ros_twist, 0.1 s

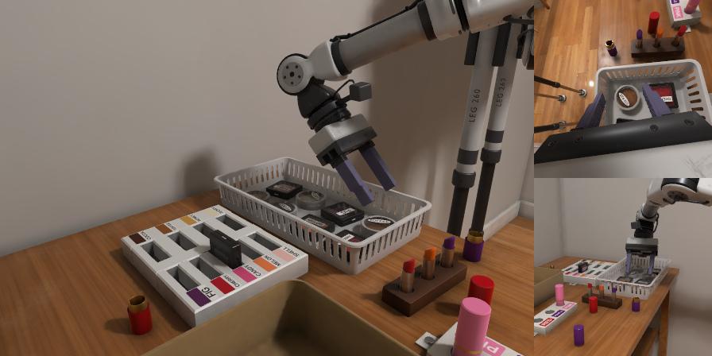R 712 -138 76, 0 66 -75, 100 0 -1, 65. Camera 1246 111 316, -69 -63 -36, -66 75 -3

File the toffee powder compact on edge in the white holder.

twist: {linear: {x: 0.000, y: 0.000, z: -0.041}, angular: {x: 0.09, y: 0.00, z: 0.00}}
gripper: {position: 0.065}
